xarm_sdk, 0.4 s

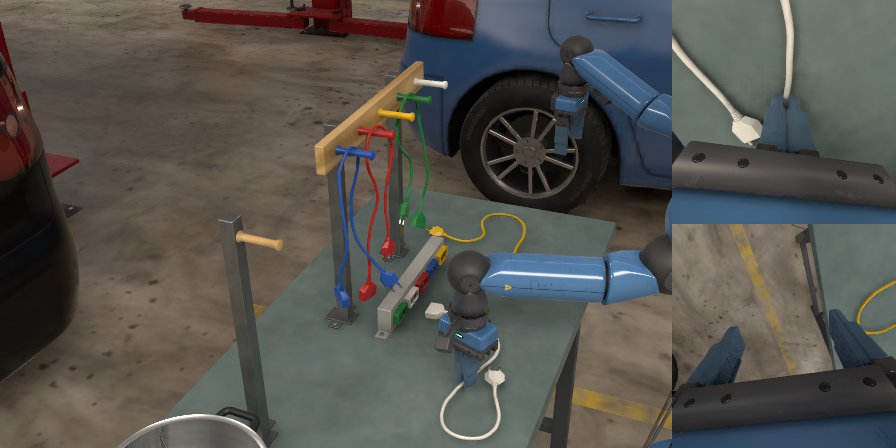R 530 -341 159, 0 0 -100, 0 100 0, 94. L 441 400 12, 0 0 -100, 98 -21 0, 5. Base. Camera -31 1432 980, 51 -71 -49, -83 -55 -6
right.set_servo_cartesian([530.2, -341.1, 158.5, 180.0, 0.0, -180.0])
right.set_gripper_position(850)
left.set_servo_cartesian([440.9, 400.4, 12.0, -179.9, 0.0, 77.7])
left.set_gripper_position(46)
base.move(0.0, 0.0, 0.0)

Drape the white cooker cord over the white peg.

right.set_servo_cartesian([530.5, -340.7, 158.7, 180.0, 0.0, -180.0])
left.set_servo_cartesian([442.0, 397.4, 40.7, -181.3, -0.9, 78.3])
left.set_gripper_position(0)
